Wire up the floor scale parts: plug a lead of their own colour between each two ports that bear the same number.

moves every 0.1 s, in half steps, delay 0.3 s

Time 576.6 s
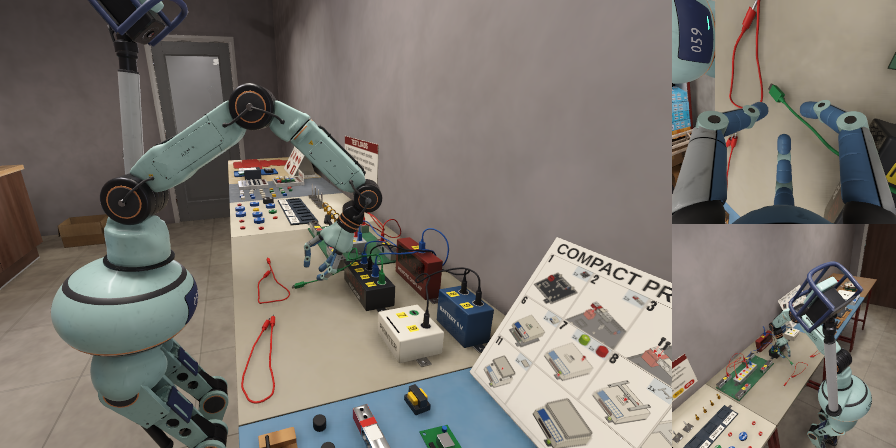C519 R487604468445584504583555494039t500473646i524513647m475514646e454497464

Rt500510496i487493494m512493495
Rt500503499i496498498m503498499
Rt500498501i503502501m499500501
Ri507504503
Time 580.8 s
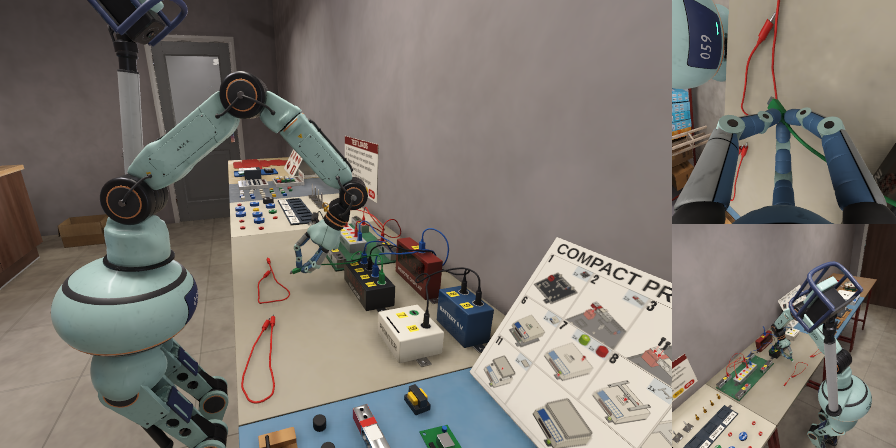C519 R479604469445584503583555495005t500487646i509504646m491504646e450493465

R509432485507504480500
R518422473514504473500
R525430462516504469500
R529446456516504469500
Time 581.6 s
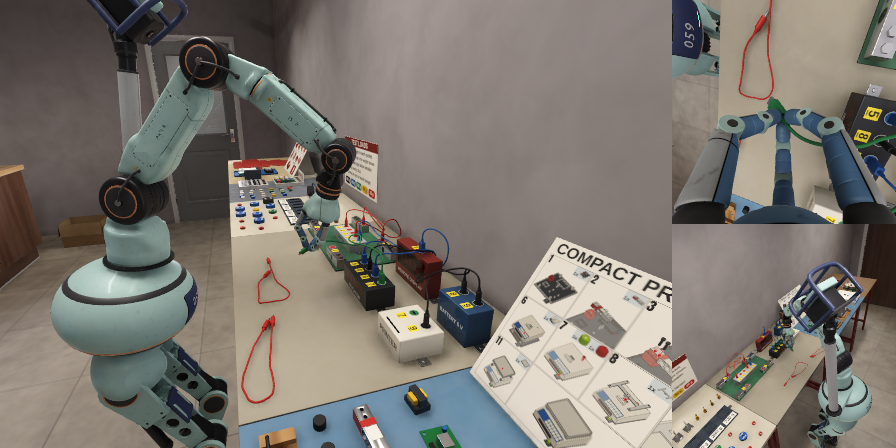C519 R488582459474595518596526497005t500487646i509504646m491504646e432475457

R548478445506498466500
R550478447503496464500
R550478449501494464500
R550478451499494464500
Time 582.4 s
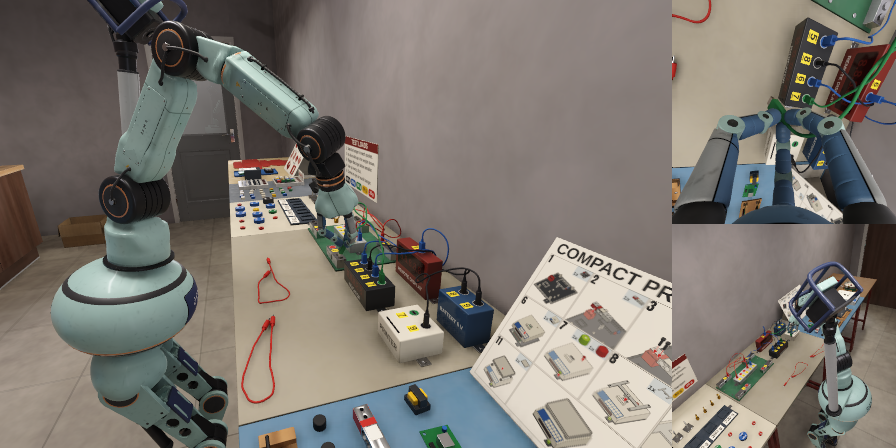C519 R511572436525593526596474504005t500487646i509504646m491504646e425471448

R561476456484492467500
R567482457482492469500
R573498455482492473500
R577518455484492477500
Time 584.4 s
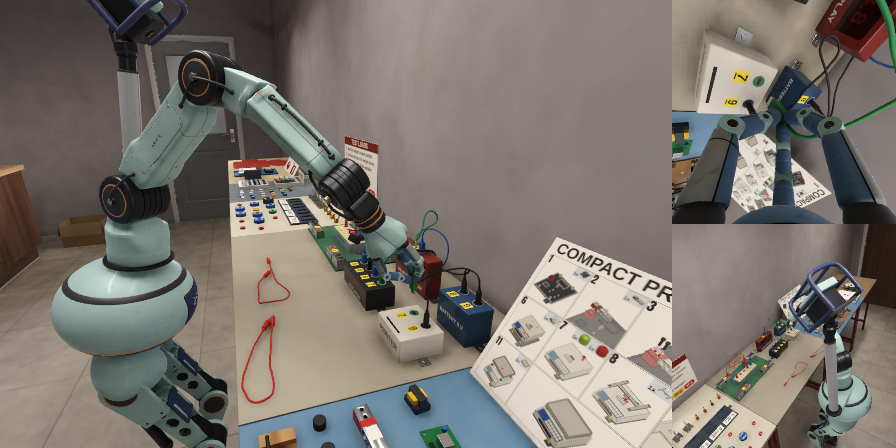C519 R543586416558580512577441524005t500487646i509504646m491504646e442487438

hold
hold
hold
hold
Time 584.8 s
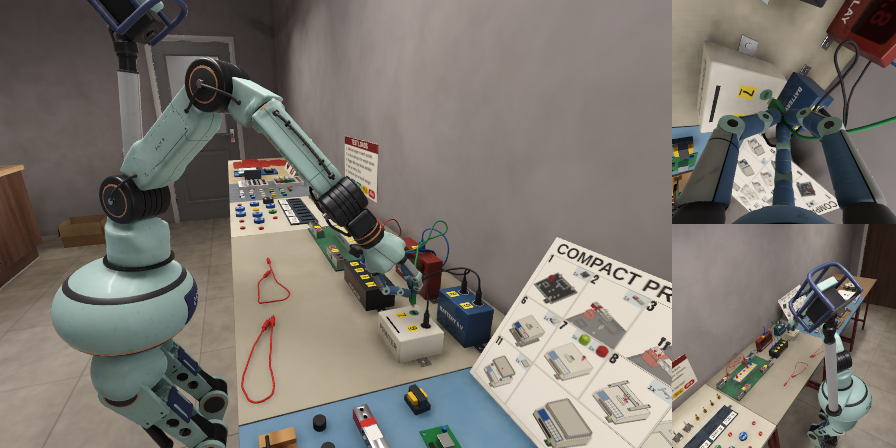C519 R543592416559580510577440521005t500487646i509504646m491504646e444489438

hold
hold
R500508498500496498500
R500514498500494498500
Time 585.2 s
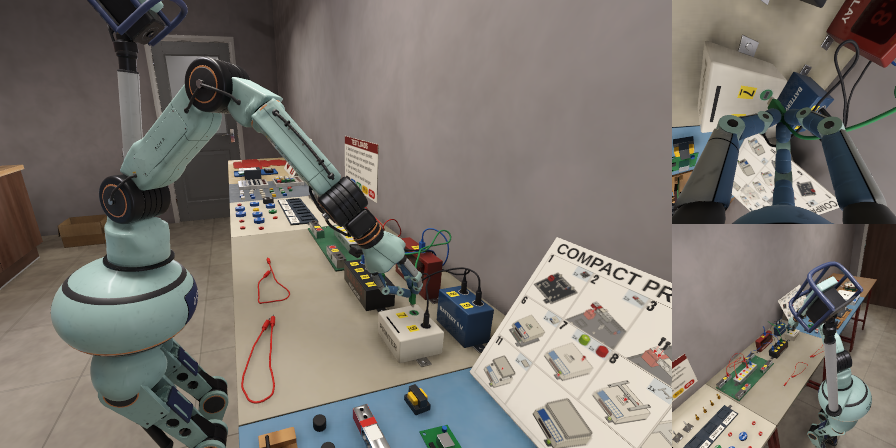C519 R543592416559580510578440521005t500487646i509504646m491504646e444489438

R502514498
R504510498
R506508498
R506506498
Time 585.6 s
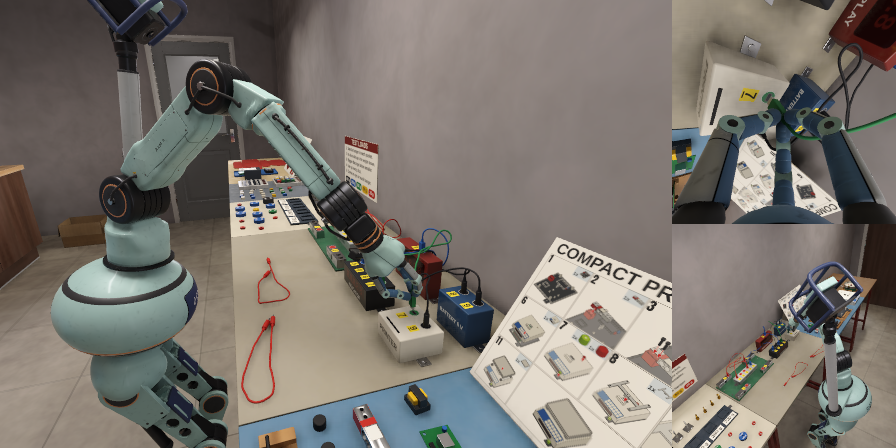C519 R544594416559580511576440523005t500487646i509504646m491504646e445490437

R504508498
R504508498
R502506498
R500504500
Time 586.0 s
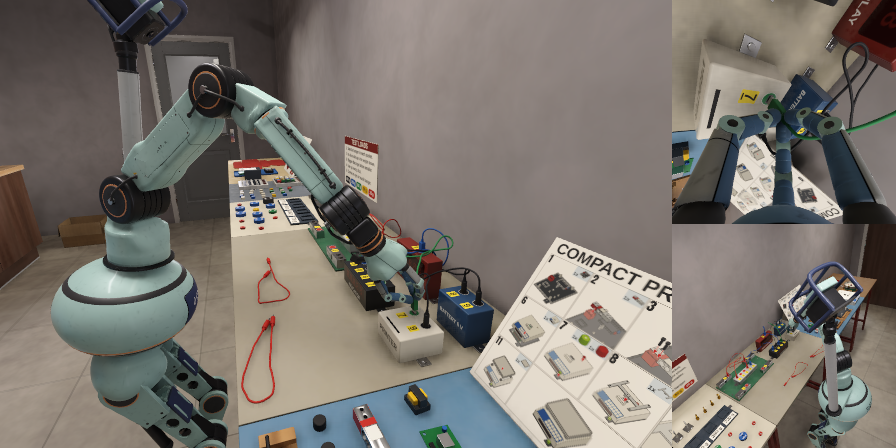C519 R545596415559580512576440523005t500487646i509504646m491504646e446492437

R500506500
R500506500
hold
R500504500
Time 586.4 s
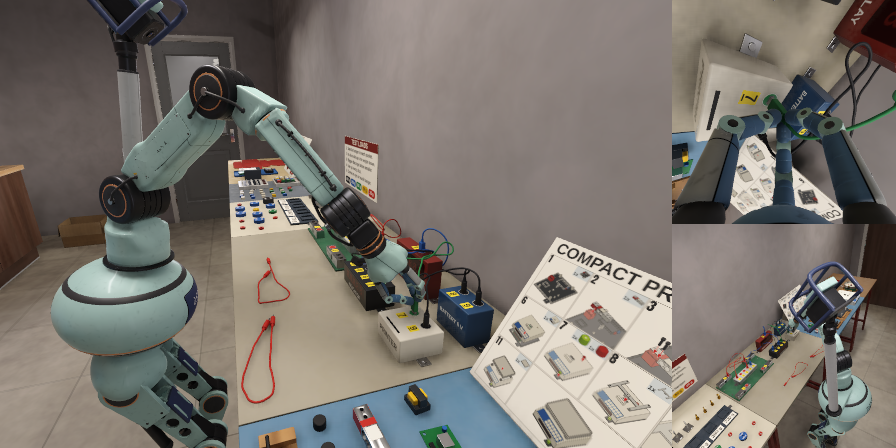C519 R545597415560579512576440523005t500488646i509505646m491505646e447492436

hold
hold
R500504500t500497502
Rt500495503
R498506502t500495503
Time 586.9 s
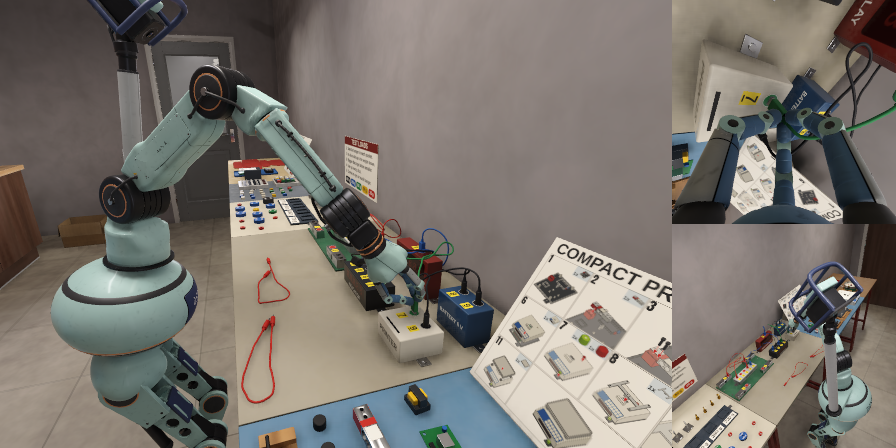C519 R545597415560579512576439523005t500488646i509505646m492505646e447492436

hold
R500510502t500501500
R500514500t500502499
R498516500
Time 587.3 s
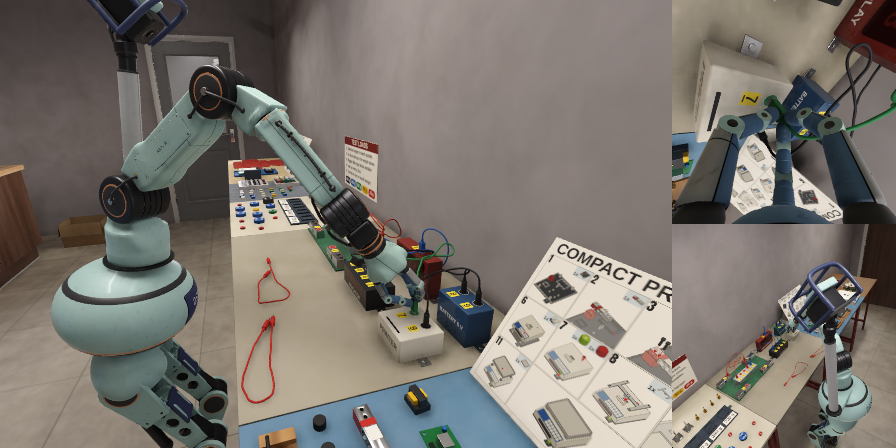C519 R544597415560579511576439523008t500483648i509505646m491504646e446492437

R498518500
R498518500
R498520500t500502499
R500520500
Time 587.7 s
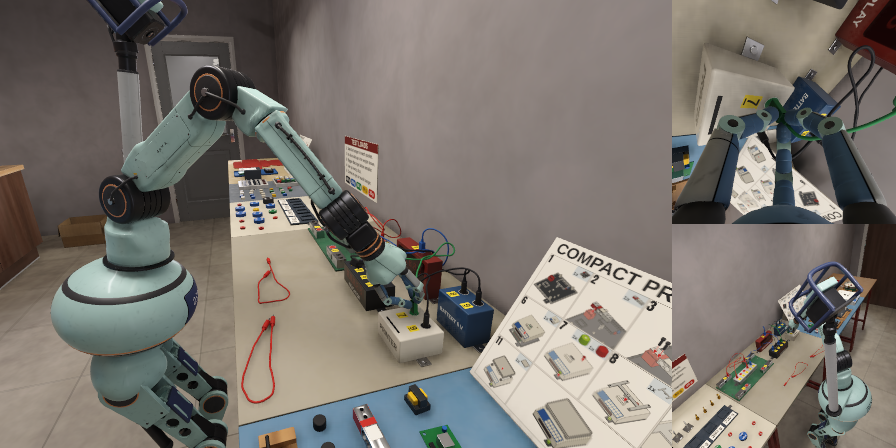C519 R544598415560579511576439523007t500485648i508505646m491505646e447493436

Ri494494496m509493495
R500518502i493494496m509494495
hold
hold
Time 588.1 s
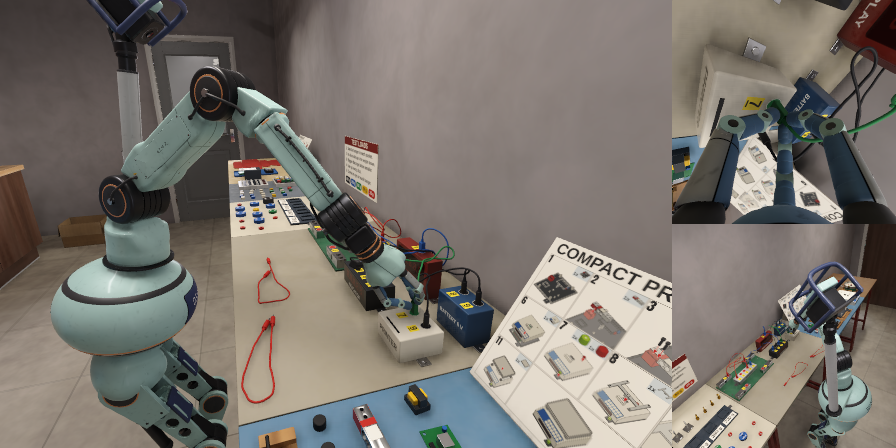C519 R544599415560579511576439523008t500486647i508508646m490507646e447493436

R502512502
R502504502
R502498502
R502494502
R500492502
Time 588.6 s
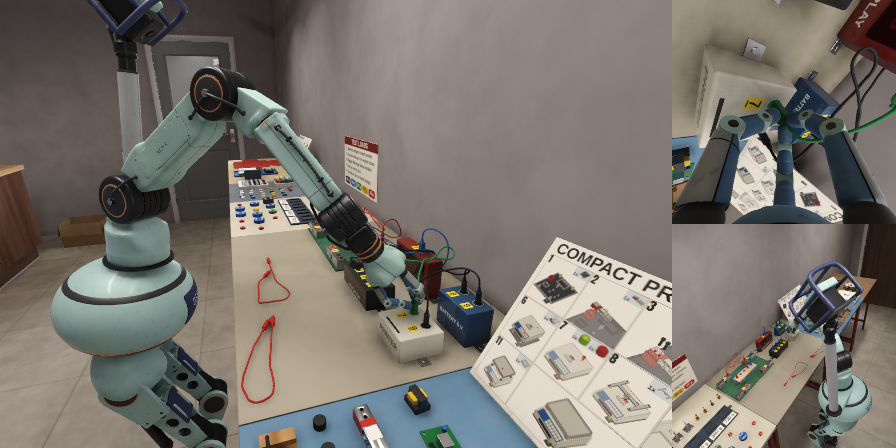C519 R544599415560579511576439523007t500486647i507507646m490506646e447493436

R500490500t500501499i493498497m510498496
Rt500503498
Rt500505497i492499496m509499496
Rt500506496
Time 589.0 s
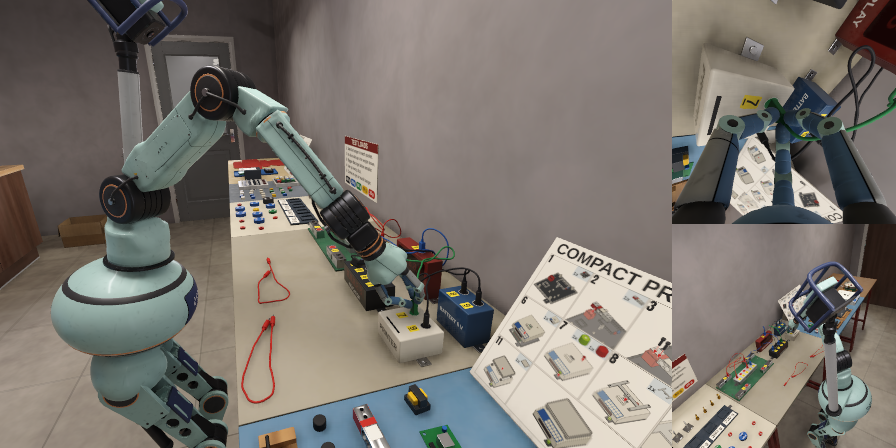C519 R545598415559580512576440523006t500485647i508504646m491503646e447492437

hold
hold
hold
hold
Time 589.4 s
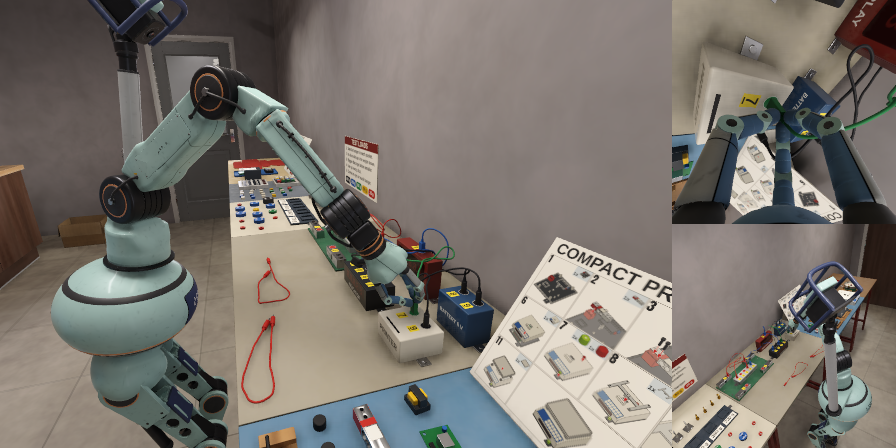C519 R545598415559580512576440523005t500487645i508504646m491503646e447492437

Rt500493502i509506501m491507501
Rt500486502i516510500m485511500
Rt500485502i517510500m484511500
Rt500493500i508505500m492504500
R500500500t500501500i501500501m499500501
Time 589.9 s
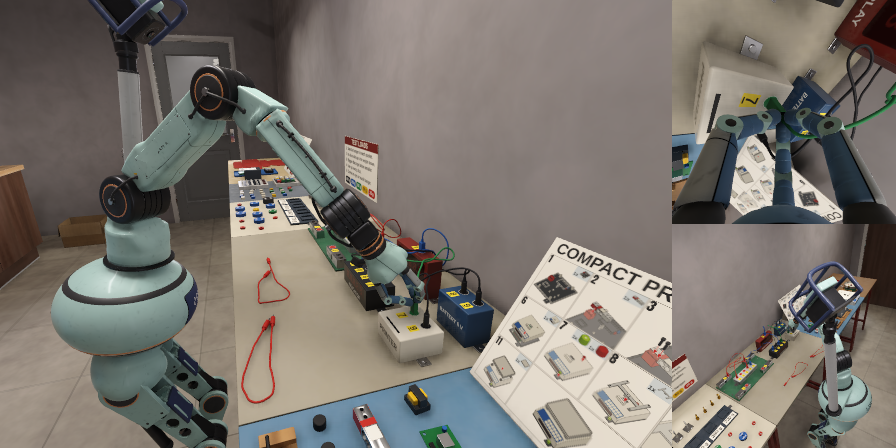C519 R545597415560580511576440523012t500484646i511507646m489507646e446492437

R498498500t500503500
R496496500
R494490500
R492484501
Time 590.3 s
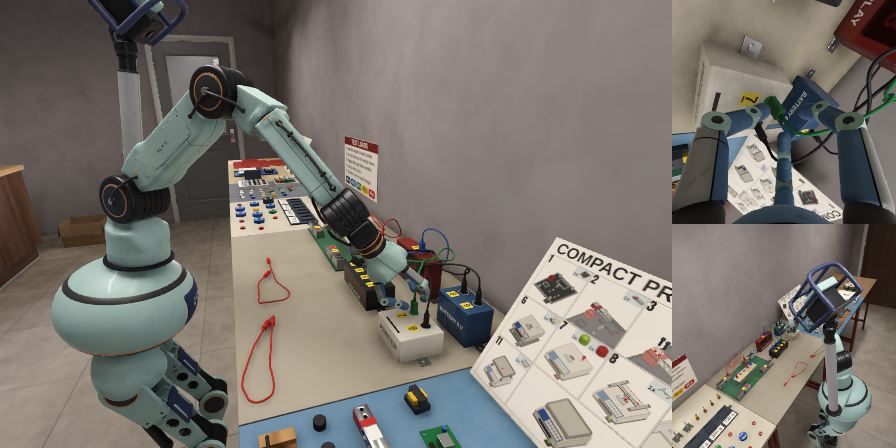C519 R545597415560580511576440523035t500475647i522513647m478513646e446492437

R479474507
R463466515504502502500
R439464536516512507500
R420468556527520512500
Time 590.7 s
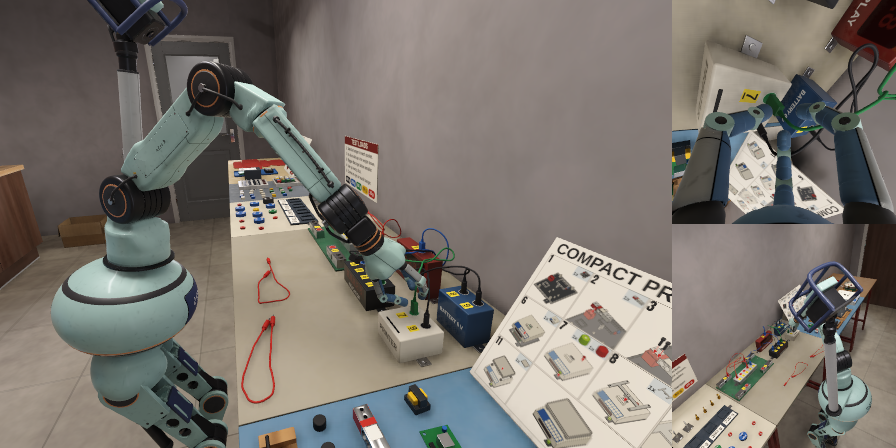C519 R543594416560580511576440523032t500476647i521512647m479512647e444488438

R413478568533526516500
R417488568537528519500
R421494567537530521500
R423498565536530523500
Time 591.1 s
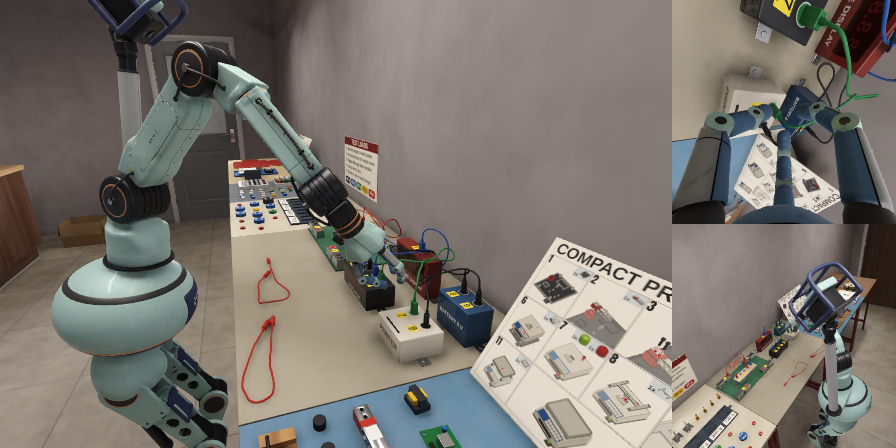C519 R528586425556581516581442506032t500476647i521512647m479512647e433477443

R425502565536530525500
R427504565536530527500
R429506563534528528500
R431508561532528528500
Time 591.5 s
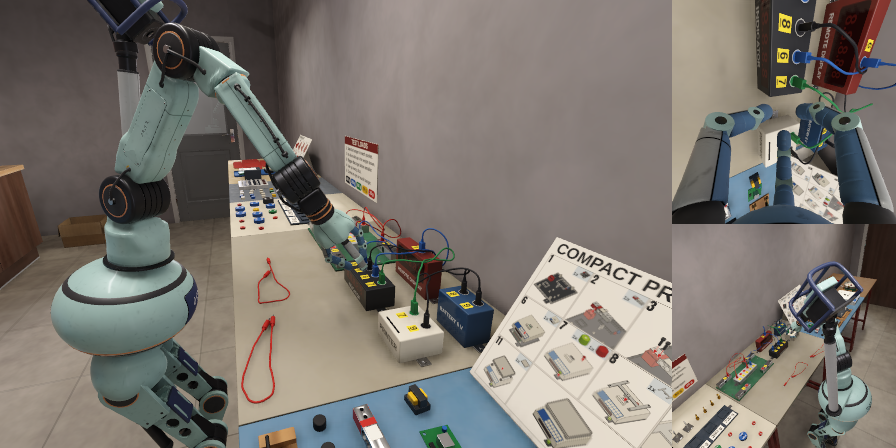C519 R511585439549583527587458473032t500476647i521512647m479512647e424471448

R434510559532530530500
R436510560532528530500
R436512560530526532500
R435514562528526534500
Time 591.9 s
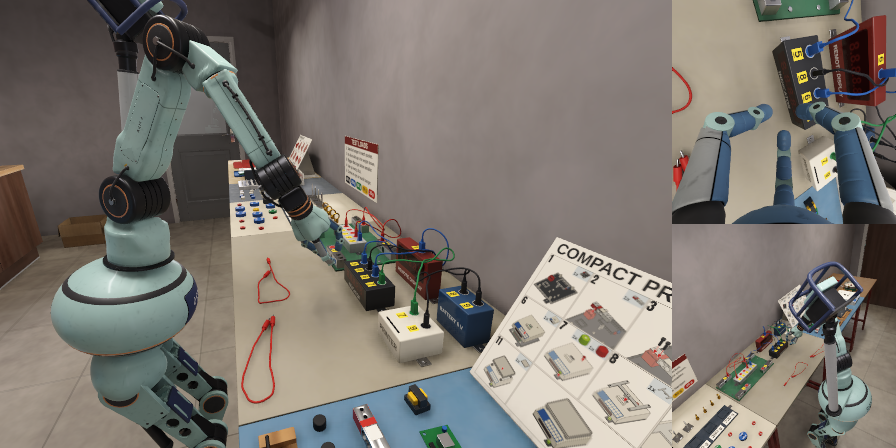C519 R495587453538584538583486446032t500476647i521512647m479512647e419467452

R435516562525526538500
R435518562523524540500
R435520564523522540500
R435522564521520542500
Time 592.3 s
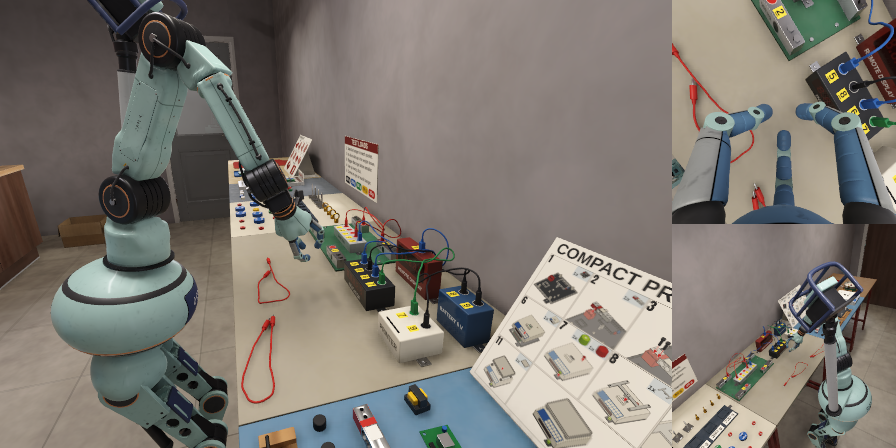C519 R480589467526583550569520430032t500476647i521512647m479512647e417466454

R435526564519518543500
R435532566517514545500
R437542568513508547500
R441548568511502545500
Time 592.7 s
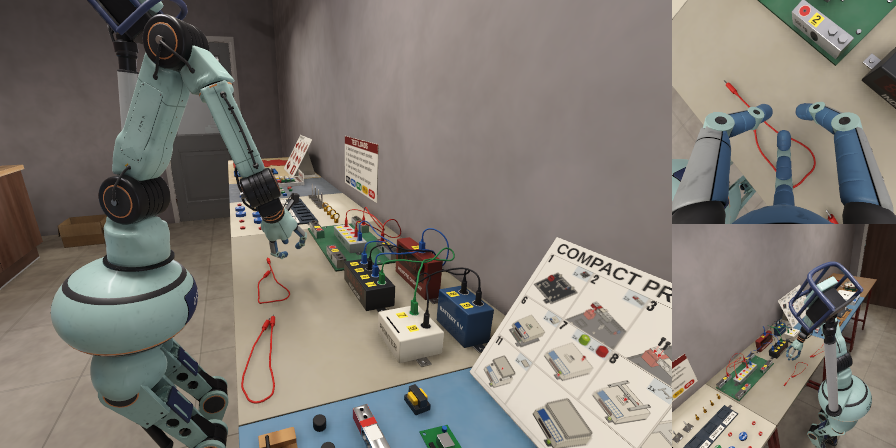C519 R463595483507579561542553427032t500476647i521512647m479512647e421468456

R458546549506498532500
R476538528503494518500
R489522511
hold
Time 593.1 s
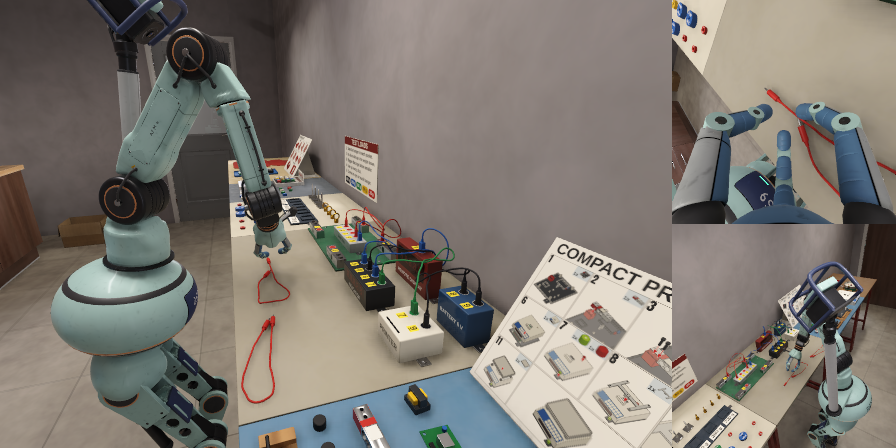C519 R451603496487573566522568430032t500476647i521512647m479512647e433476460

R500500498500500500500
hold
hold
hold
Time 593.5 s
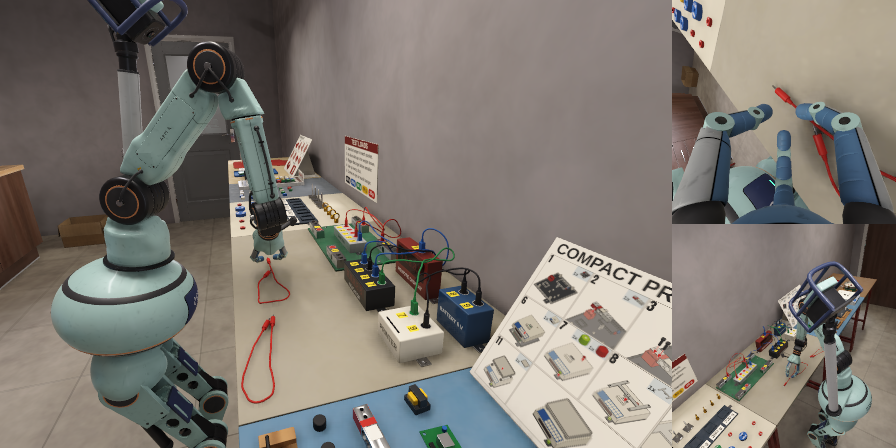C519 R449607499481572567520569431032t500476647i521512647m479512647e437478460

R497512518500498500500t500506500i495497500m505497500
R494524534
R495530540500498500500t500505500i495497500m505497500
R495530536500498500500t500505498i494497497m506497497
